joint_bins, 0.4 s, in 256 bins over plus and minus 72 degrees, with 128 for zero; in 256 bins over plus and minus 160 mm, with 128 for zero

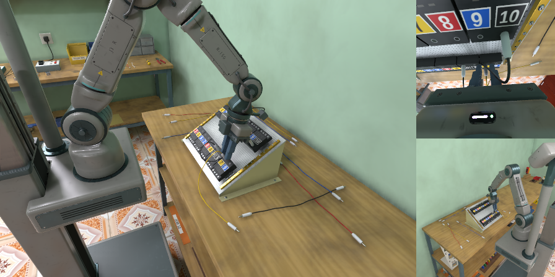R joints 14 25 -5 115 -3 54 -18, 434 -141 105, -24 0 -97, 2 -100 -1, 18. Torso joints 484. Base. Camera 124 -675 564, 35 76 -55, 91 -41 1

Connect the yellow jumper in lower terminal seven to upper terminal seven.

128 121 128 121 128 141 128 41 128 128 128 128
